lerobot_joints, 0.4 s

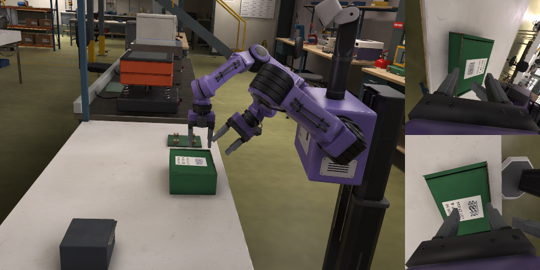R joints 125 10 58 86 -27 -86 -15, 499 -7 141, 0 0 -100, -98 -17 0, 61. L joints 128 19 71 130 -74 -100 61, 417 31 159, 67 12 -73, 72 12 68, 60. Torso joints 664. Base. Camera 399 1256 626, 7 -94 -33, -99 -10 7
{"right_j1.pos": 125.0, "right_j2.pos": 10.4, "right_j3.pos": 58.4, "right_j4.pos": 86.0, "right_j5.pos": -26.8, "right_j6.pos": -86.4, "right_j7.pos": -15.1, "right_grip.pos": 65, "left_j1.pos": 127.6, "left_j2.pos": 19.1, "left_j3.pos": 70.6, "left_j4.pos": 130.2, "left_j5.pos": -73.8, "left_j6.pos": -100.2, "left_j7.pos": 61.4, "left_grip.pos": 64, "t1.pos": 664.0, "forward.pos": 0.0, "left.pos": 0.0, "turn_left.pos": 0.0}

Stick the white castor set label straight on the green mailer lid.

{"right_j1.pos": 129.4, "right_j2.pos": 20.9, "right_j3.pos": 57.4, "right_j4.pos": 82.0, "right_j5.pos": -21.4, "right_j6.pos": -98.4, "right_j7.pos": -23.0, "right_grip.pos": 64, "left_j1.pos": 130.4, "left_j2.pos": 40.1, "left_j3.pos": 75.0, "left_j4.pos": 134.4, "left_j5.pos": -58.2, "left_j6.pos": -101.0, "left_j7.pos": 43.7, "left_grip.pos": 64, "t1.pos": 663.9, "forward.pos": 0.0, "left.pos": 0.0, "turn_left.pos": 0.0}
